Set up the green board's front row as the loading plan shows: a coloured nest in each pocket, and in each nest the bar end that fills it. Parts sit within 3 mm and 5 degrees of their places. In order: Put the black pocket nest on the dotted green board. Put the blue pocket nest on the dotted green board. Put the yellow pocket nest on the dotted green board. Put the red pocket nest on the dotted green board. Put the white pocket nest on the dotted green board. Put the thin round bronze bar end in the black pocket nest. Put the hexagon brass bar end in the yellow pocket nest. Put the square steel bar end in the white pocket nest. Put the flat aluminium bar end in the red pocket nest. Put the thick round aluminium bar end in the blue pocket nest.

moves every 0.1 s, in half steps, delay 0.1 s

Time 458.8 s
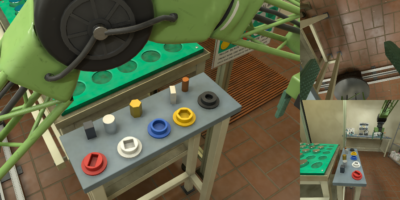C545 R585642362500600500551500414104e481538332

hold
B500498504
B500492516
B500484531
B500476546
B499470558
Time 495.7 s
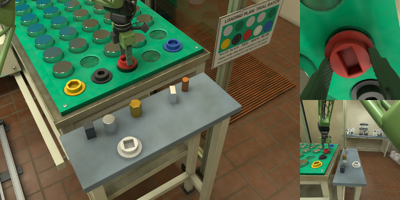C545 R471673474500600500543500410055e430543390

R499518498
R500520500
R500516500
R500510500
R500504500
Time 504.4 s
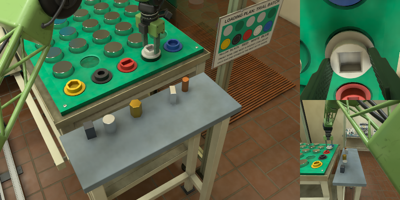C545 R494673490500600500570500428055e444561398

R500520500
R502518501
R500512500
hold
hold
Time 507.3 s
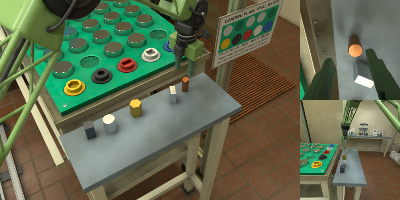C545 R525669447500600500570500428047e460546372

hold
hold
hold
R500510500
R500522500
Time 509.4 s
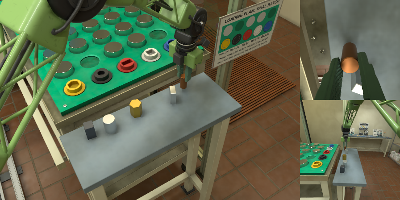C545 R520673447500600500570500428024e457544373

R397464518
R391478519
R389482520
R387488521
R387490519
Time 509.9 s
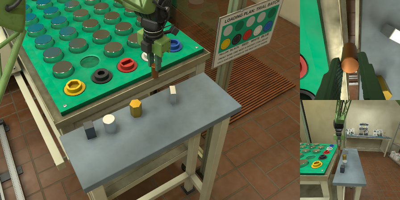C545 R492665452500600500570500428024e439533374

R389490518
R389488520
R389490520
R393492519
R409494517
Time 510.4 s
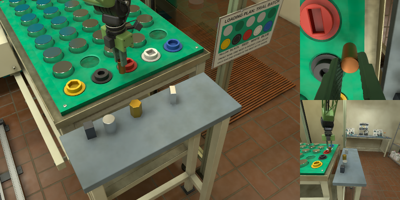C545 R462663457500600500570500428024e421527376

R425498514
R451502509
R474506503
R490504501
hold
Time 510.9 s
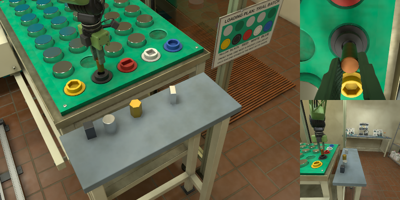C545 R447664459500600500570500428024e415526377

hold
hold
R500504500
R501510502
R502516501
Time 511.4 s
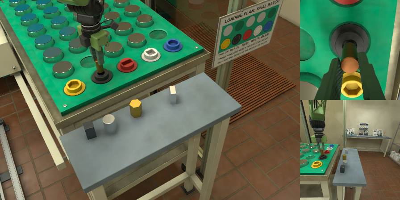C545 R447665459500600500570500428024e415526378

R502520499
R500522500
R500522500
R500518500
R500510500
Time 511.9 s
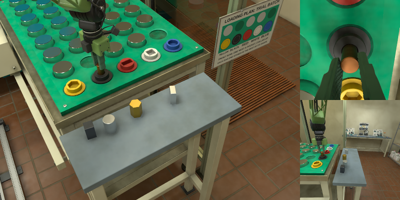C545 R447670459500600500570500428024e416529380

hold
hold
R500502500500500500523
hold
hold
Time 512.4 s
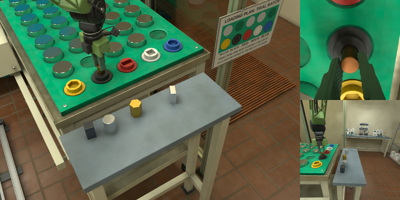C545 R447671460500600500570500429033e416529381

hold
hold
hold
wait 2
R500488500
R501476498
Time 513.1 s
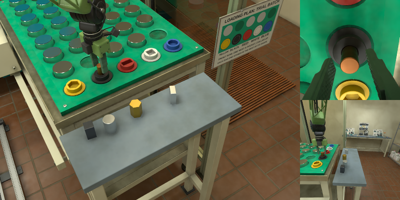C545 R447670460500600500570500428047e416529380

R508466490
R517466479500498500511
R534478457500492500500
R550494439500488500500
R560506425500484500500
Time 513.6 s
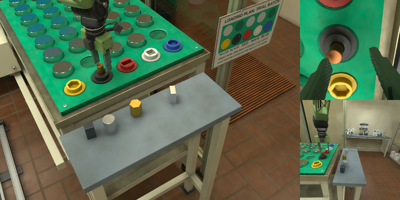C545 R454664451500600500573500432058e419523372

R562510423500478500500
R563510420500474500500
R563512420500474500500
R562514423500474500500
R557512428498474499500
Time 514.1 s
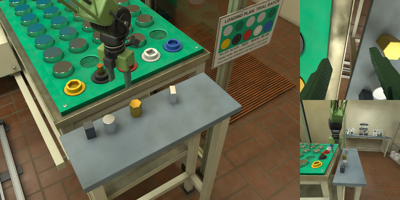C545 R472667430500600501587501450058e429520362

R548510439498476499500
R537508453500480500500
R526506468500486500500
R518504481499490498500
hold
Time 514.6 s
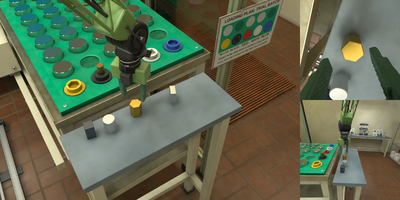C545 R481669419500600500594500466058e435519357

R501500498
hold
hold
R500510500
R500522500
R500538500
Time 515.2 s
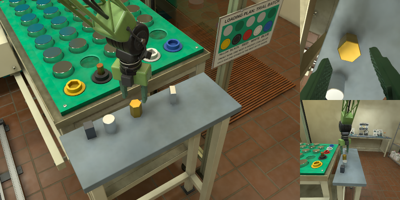C545 R481671419501600500594499466058e436520358

R500546500
R500538500
R500522500500500500460
R500510500500500500460
R501508502501500502460
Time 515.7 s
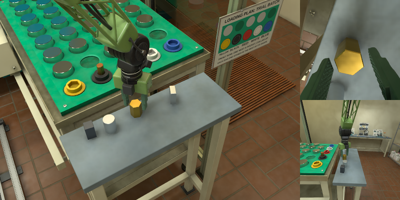C545 R481679419501600500594500466044e439524362

R500504500500500500460
R500502500500500500490
R500502500500500500490
R500502500500500500490
hold
hold
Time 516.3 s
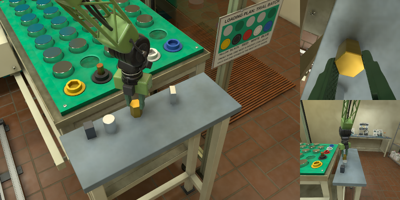C545 R481680419500600500594500466036e439525362

R498488501
R492470502
R472448512500502500500
R449434524
R425442537500504500500
R412458541500504500500
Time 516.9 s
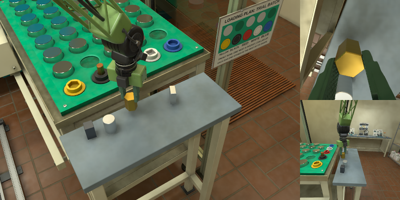C545 R473669422500600500594500465036e429518359

R404472545500506500500
R403480545500506500500
R401486548500506500500
R401488548501508502500
R403488545501508502500
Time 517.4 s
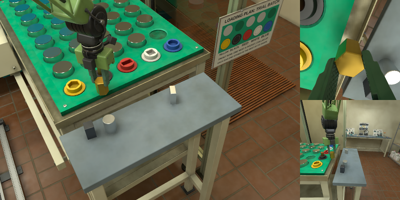C545 R447664434501600500592499460036e413515363

R408490542500506500500
R419494539500504500500
R436498530501504502500
R460502519501504502500
R478504510
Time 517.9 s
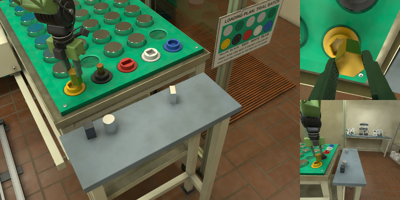C545 R426663444500600500589500455036e402516368

R491502505
hold
R500496500
hold
R500498500
R500504500
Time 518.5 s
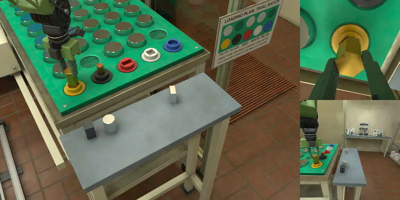C545 R424663445500600500589500455036e402516368

R499512498
R499522498
R499526498
R500524500
R500514500
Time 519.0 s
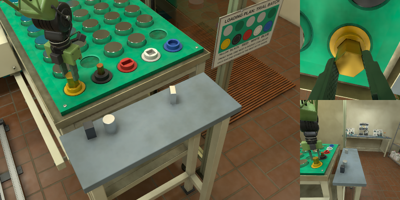C545 R424670444500600500589500455036e403519372

R500504500
hold
hold
R500500500500500500522
hold
hold
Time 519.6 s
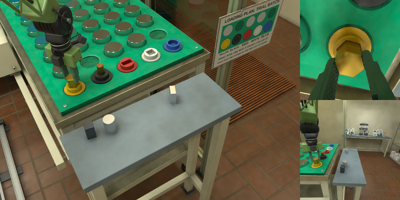C545 R424671444500600500589500455042e403519372

hold
hold
hold
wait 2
R500484500
R501470498500502500500
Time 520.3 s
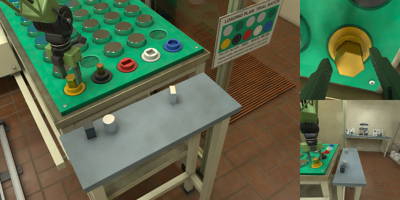C545 R424669445500600500589500455058e403519372

R507464479500510500500
R517472458500518500494
R530486429500526500500
R539500406500532500500
R544510395500534500500
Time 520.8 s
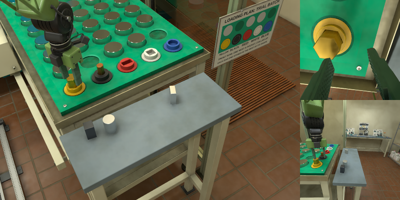C545 R430664430500600500579500439052e405512360

R544512395500534500500
R542516397500534500500
R541516402498534499500
R536512411498534499500
R528510430498534501500
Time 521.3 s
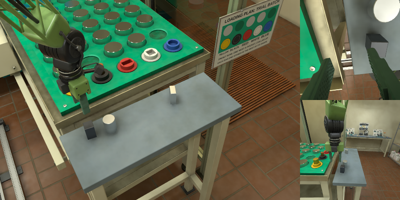C545 R441668404500600500556500417052e413507348

R520506451500534500500
R513504472500532500500
R505502486
R501502496498506499500
R500500500
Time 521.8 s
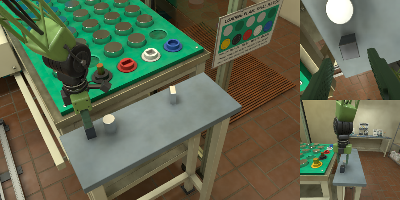C545 R444669396500600500537500407052e415506345

R500500500500500500500
hold
R500500500
hold
R501510502
R500522500
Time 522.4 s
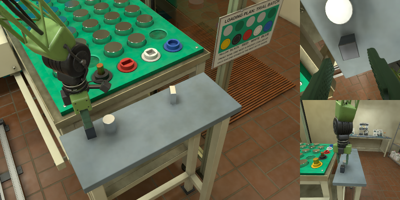C545 R444669396500600500537500407052e415507346

R500538500
R500544500
R501538502
R500522500500502500460
R499510498500502500460
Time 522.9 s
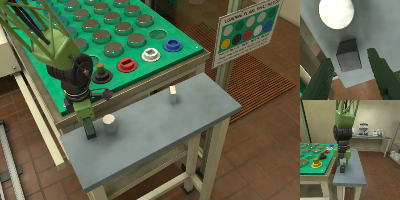C545 R444678397500600500537500407052e419511353

R500508500500500500460
R500504500500500500460
hold
hold
hold
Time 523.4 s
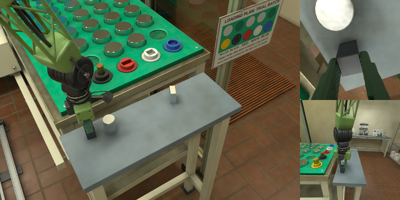C545 R444679397500600500536500407030e420512353

hold
R500486500
R501466502
R505436509500498500500
R512414522
R525414545500498500500
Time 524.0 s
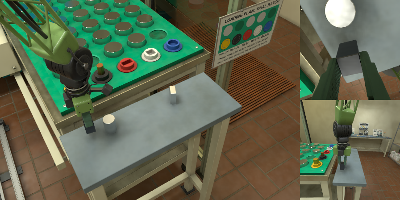C545 R446668399500600500537500407030e415506345

R537432569500496500500
R549464588500496500500
R553486595502496499500
R556498599502494499500
R554500599500494500500
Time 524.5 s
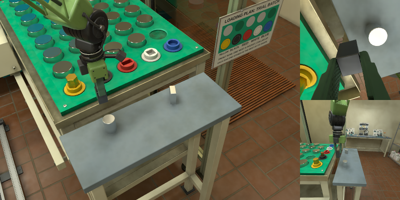C545 R458658421500600500540500409030e419511352

R554500599500494500500
R554500599502494499500
R554498597502492499500
R554498597501492498500
R556500599501494498500
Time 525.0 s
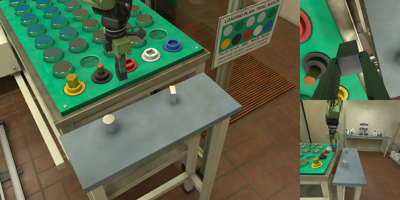C545 R472658448500600499546500411030e428524369

R554498597502494499500
R554500597500494500500
R554500597500494500500
R554504599502494499500
R553506593
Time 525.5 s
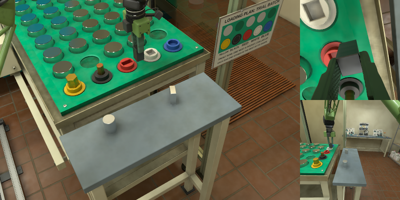C545 R486659475500600499551500414030e437542385

R545510579502496499500
R534512563
R521514540
R512514520501498498500
R504508505
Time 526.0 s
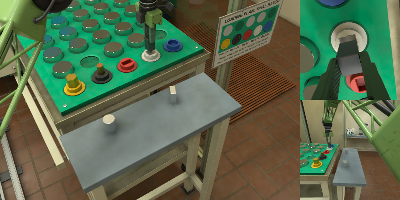C545 R494663489500600500553500415030e442556395

R501500502500500500500
R500498500
hold
hold
R500502500500498500500
R500508500
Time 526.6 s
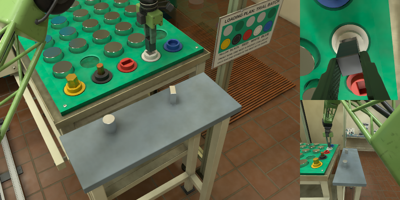C545 R494663490500600500553500415030e442557396

R500516500
R500520500
R500522500
R499520498
R499514498
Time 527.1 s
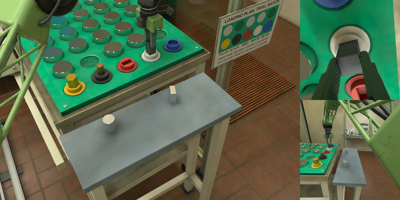C545 R494669490500600500554500416030e443559397

R500508500
hold
R500500500
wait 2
R500500500500500500522
hold
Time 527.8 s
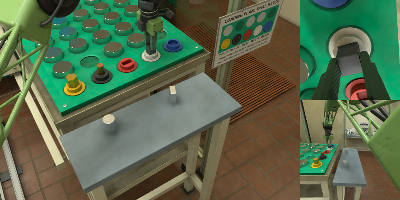C545 R494670490500600500554500416030e443559398

hold
hold
hold
hold
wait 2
R500486500
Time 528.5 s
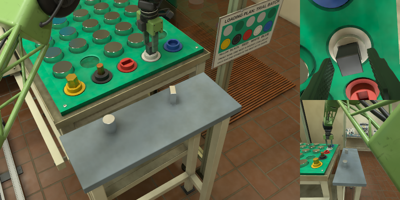C545 R494670490500600500554500416052e443559398

R501472498500498500500
R504464484500490500500
R510470468500482500490
R518482443500472500500
R525494425500466500500
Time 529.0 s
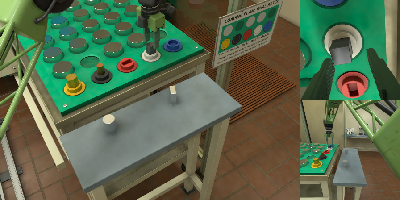C545 R496664483500600500564500423042e443553392

R529502415500464500500
R528506413500464500500
R528510412498462501500
R529510411498462501500
R530510413500464500500
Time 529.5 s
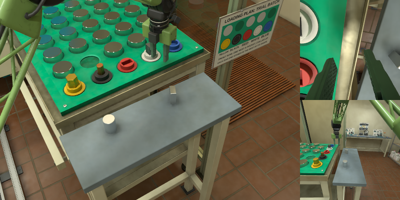C545 R505666460500600500587500450042e448542379

R528510413500464500500
R525510416500462500500
R522508423498462501500
R520508436498464501500
R518506452500464500500
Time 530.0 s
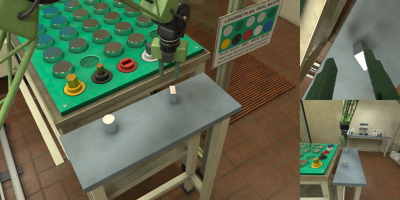C545 R511668439500600500598500483042e452536367

R512504468500464500500
R505502480498466501500
R502502491498478499500
hold
R500500500
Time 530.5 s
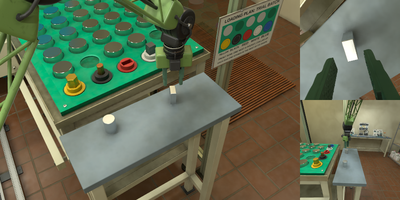C545 R513669434500600500600500506042e453534365

hold
R500502500
R500510500
R500522500
R502538501
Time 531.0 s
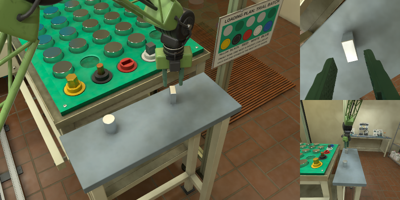C545 R513671434500600500600500506042e454535366

R502546501
R500538500
R498522499502500499460
R500512500502500499460
R500508500501500502461
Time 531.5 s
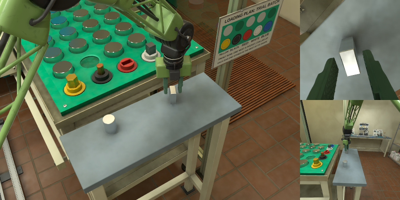C545 R513679434500600500600500506027e456539368

hold
R500502500500500500500
hold
hold
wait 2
R499486502500504500500
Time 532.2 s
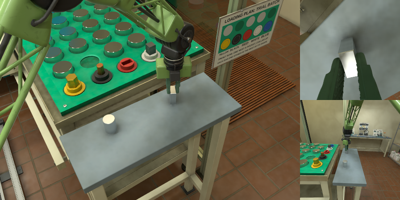C545 R513680434500600500600500506019e457539368

R495470505500512500500
R481450520500524500500
R463440537500532500500
R444446553500538500500
R433460564500538500500
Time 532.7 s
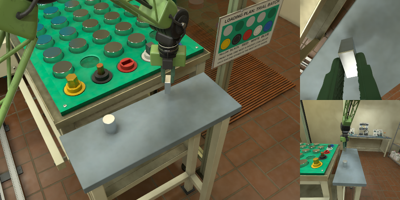C545 R506667441500600500598500483019e449534368

R428476572500538500500
R427484574500538500500
R426486572501538502500
R426492572501538502500
R428494570500538500500
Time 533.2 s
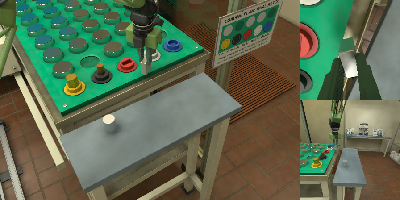C545 R486663460500600500586500449019e437535378

R432494569500538500500
R441496558500540500500
R454498546500540500500
R471502529502538499500
R486506516502536499500
